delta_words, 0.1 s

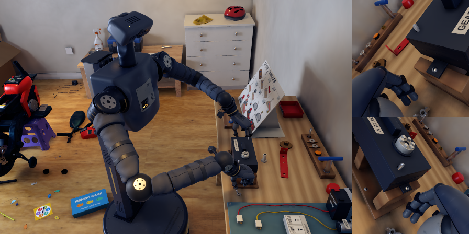R 216 925 850, 0 100 1, 88 0 48, 24, tips 15 27 125, 23 66 125, 6 66 125, -10 41 66, -22 39 59. L 284 946 1188, 0 100 0, -87 0 49, 25, tips 15 -27 124, 24 -67 125, 6 -67 125, -10 -40 66, -21 -39 59. Base. Camera 990, -3 56 83, 100 6 0

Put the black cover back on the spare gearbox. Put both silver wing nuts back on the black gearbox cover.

R left 1 down 20 tipaway 0 open 1t500500500i500500500m500500500r500500500l500500500 L right 0 close 1t499500500i500500500m500500499r500500500l500500499 B500500500
